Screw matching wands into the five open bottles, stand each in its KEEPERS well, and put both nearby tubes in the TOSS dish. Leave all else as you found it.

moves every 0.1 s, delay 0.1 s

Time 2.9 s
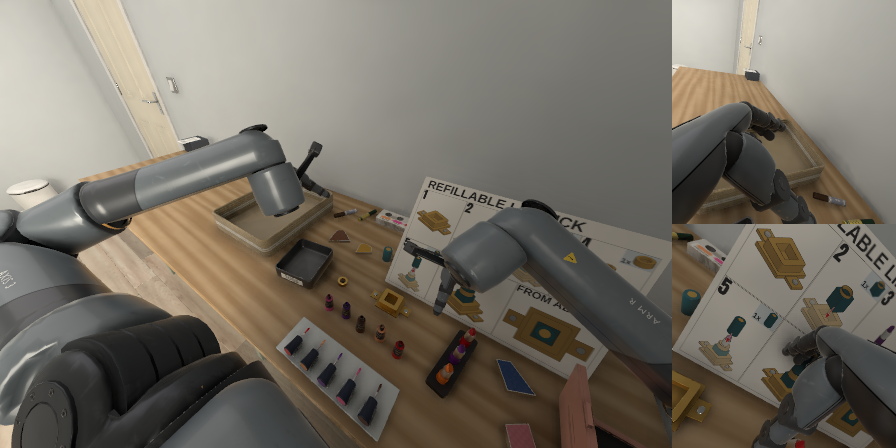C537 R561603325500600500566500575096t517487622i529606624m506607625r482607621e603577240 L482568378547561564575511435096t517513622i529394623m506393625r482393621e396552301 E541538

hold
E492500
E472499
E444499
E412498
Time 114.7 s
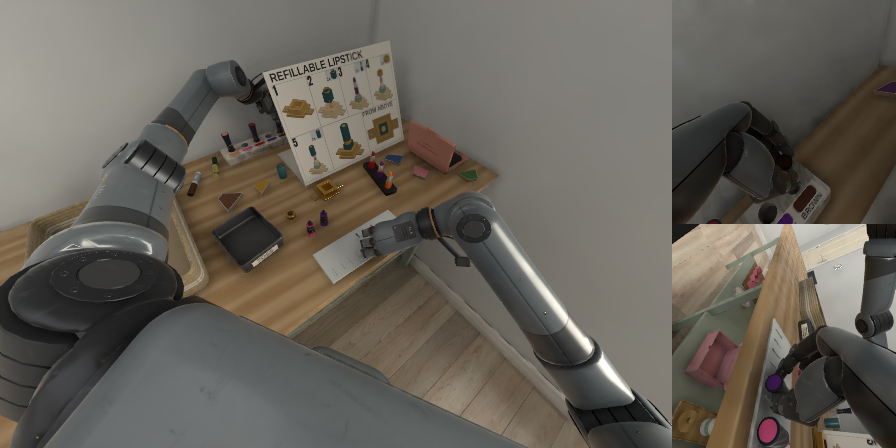C554 R521617318466585540410483460006t515531623i525563625m506544568r487540561e599604238 L450604439537592511518504402014t517469623i525439624m506438625r486457556e419565323 E522554

Rt503508498i500492498m500500497r500501498
Rt503510497i499490497m500500497r500501498
R500498500t503511497i499488496m500501498 Lt500495498i500502499m500504498
R500494500t503513496i499487495r500501498 L500501500500501500500t499500500i500501500m500501500
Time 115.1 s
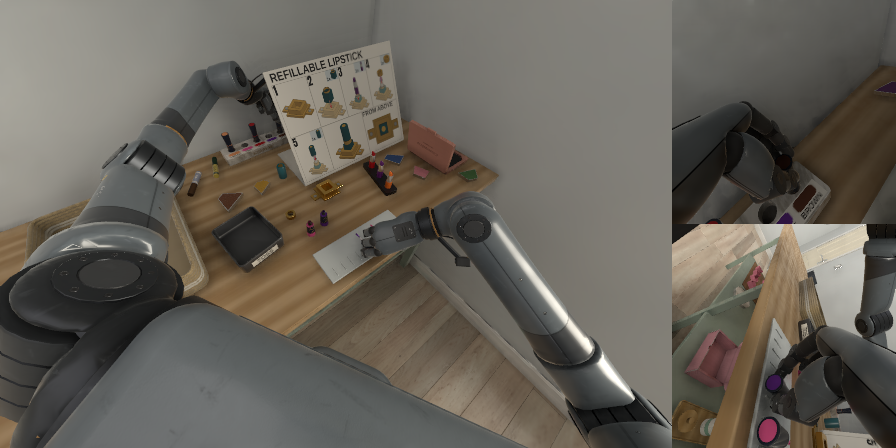C554 R521617318466585540410483460005t516531623i525562625m506544565r487541558e599604238 L450604439537592511518504402014t517469623i525439624m506438625r486457556e419565323 E522554

R499489501499501501500t502508498i499491497m500501499 L500501500500502500500t500501500i500499500m500499500
R498484502497503502500t502504499i499495499r500501499 L500501500500502500500t500501500i500498500m500498500
R496481503494506503500r500501500 L500501501500502500500t500502500i500497500m500497500
R495479506491510504500t502505499m500500501r500500501 L500500501500502500500t500503500i500497500m500497500
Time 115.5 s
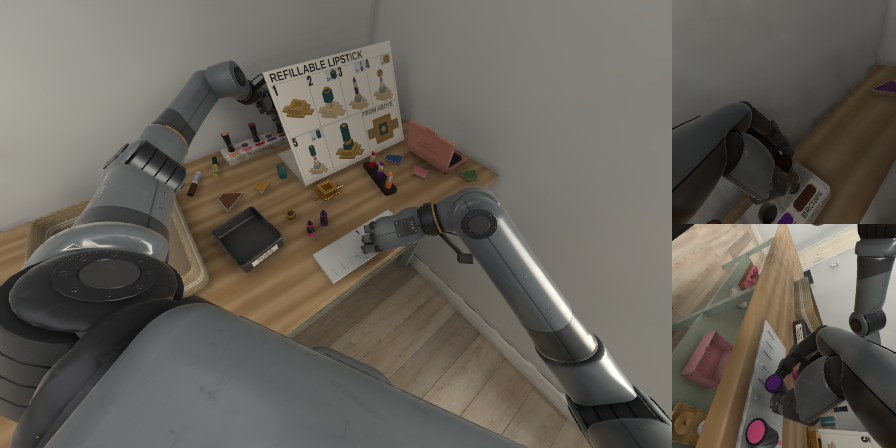C554 R520612319466586538409480464006t516531623i525563625m506545563r486542556e599603241 L450604439538592510516504401018t517471623i525438624m506436625r486457556e420566324 E522554

R493480508487514505500 Lt500507500i501492500m500492500r500501504
R491483509484516507500 L500497500t500505500r500501505
R490484510483518508500e489505508 L500493499m500495500r500500506
R490486510483518508500 L499487498500499500500t500501501i500497501r500501506
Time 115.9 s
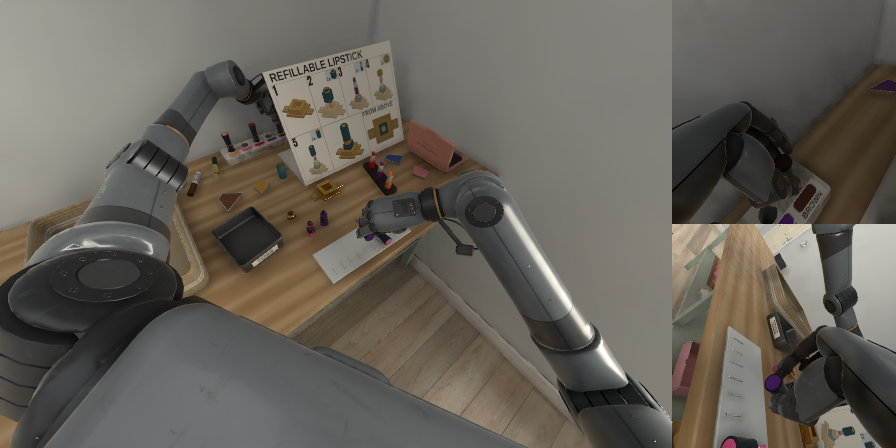C554 R517604322465590527406467490007t516531623i525563625m506545564r487542557e596604245 L450603439538592509515504401031t517477623i526431624m506429625r487458560e420565324 E522554

R490486510483519508500 L497479494r500501505
R490486510483519508500 L495471489500501499500i500499500
R490486509482519508500t502506499i500494498 L491464482500504499500r500501502e481493491
R490487509482518508500 L488461475499507499500e478493487
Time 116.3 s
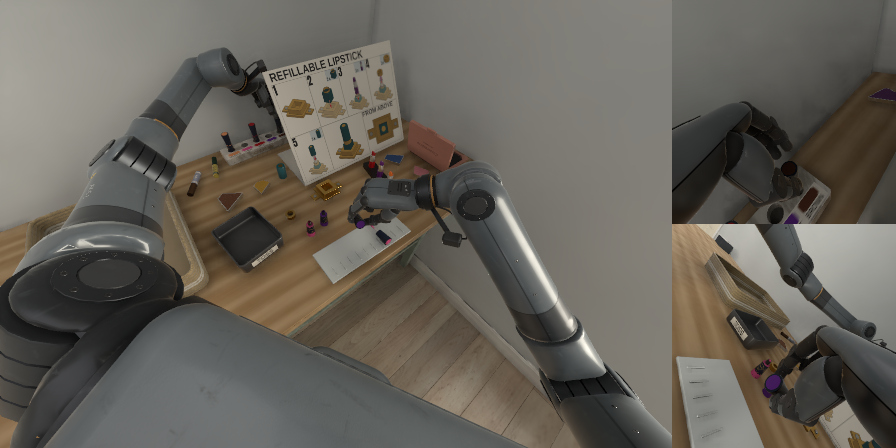C554 R512598326460591513413458526007t516531623i525563625m506545564r487542557e592605248 L448593436538592509514504401033t517478624i526429625m506428625r487459566e414562321 E522554

R490489509483519508500t502507498i500493497 L487464469499509499500r500500501
R490492509483519508500t501509497i499492497 L490473464499510499500
R490495509483519509500t501510497i499491497m500500499r500501499 L496486460499511499500
R490498509483519508500t502511497i499489497 L501501457499511499500
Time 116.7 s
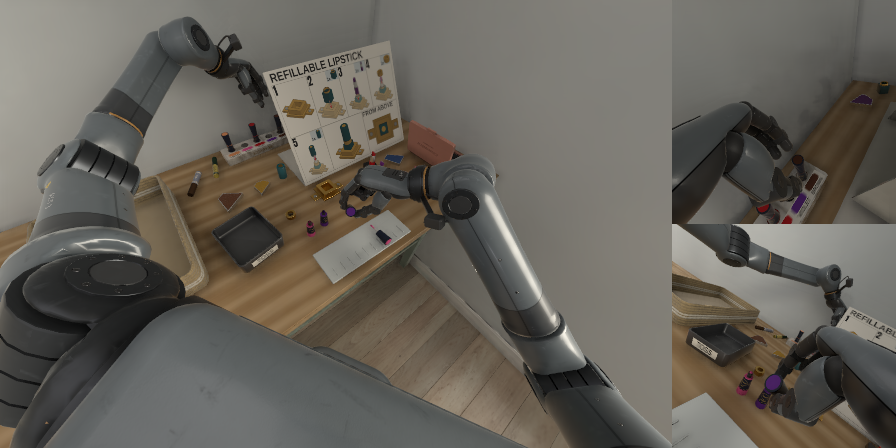C554 R508593330451587501431461560006t516531623i525562624m506545564r487542557e587607250 L444580422540592504501504400033t517478624i526428624m506428625r487460567e402560311 E522554

R490499509482518508500t503512497i499488496 L506515455499510499500
R490500509482518508500t503513497i499487496 L511524453499509499500
R490501509483519508500 L513529452499509499500e479511467
R490500509483519508500 L513530452499509499500
